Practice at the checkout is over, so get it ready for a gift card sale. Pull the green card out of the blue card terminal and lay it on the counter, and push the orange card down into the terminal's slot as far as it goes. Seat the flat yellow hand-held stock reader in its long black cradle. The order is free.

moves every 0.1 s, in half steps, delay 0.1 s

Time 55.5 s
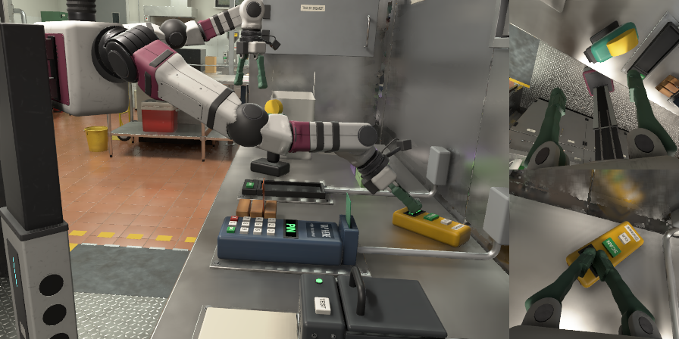C516 R595591480574567493490500400000e500542463 L498535587500600500566500425100e440499588

R480506502500492500500
R461506504500484500500 L500500500
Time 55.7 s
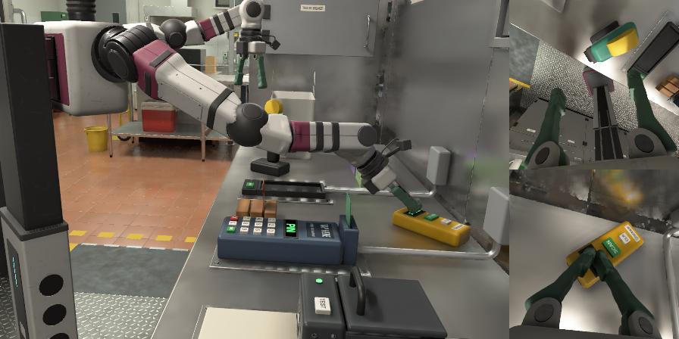C516 R595591480574567493491500400000e498543461 L498535587500600500566500425100e440499588

R441508506500478500500
R429506508499472503500
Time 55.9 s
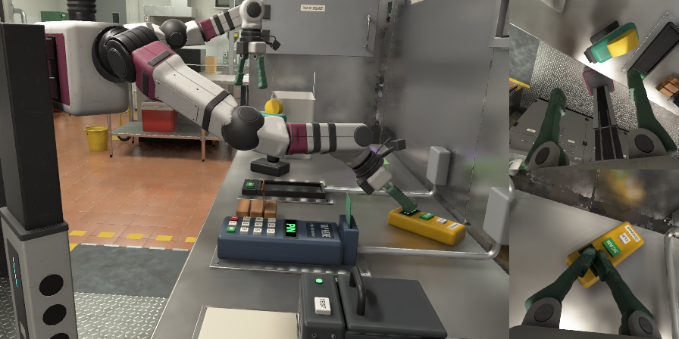C516 R590591481575566499498500400000e494544454 L498536587500600500566500425100e440499588

R423506507500470504500
R426506508499470503500
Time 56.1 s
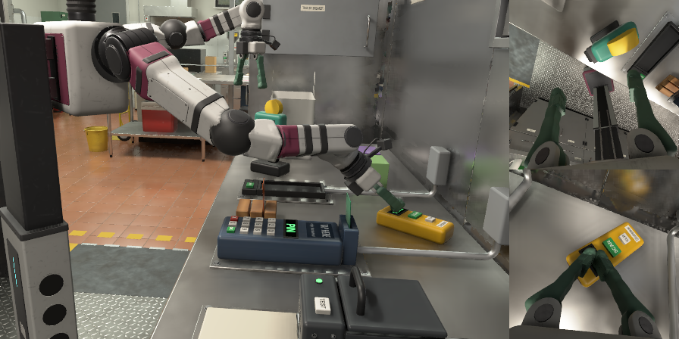C516 R582591482575566507509500400000e489543445 L498535587500600500566500425100e440499588

R425506510499470503500
R425506510499470503500
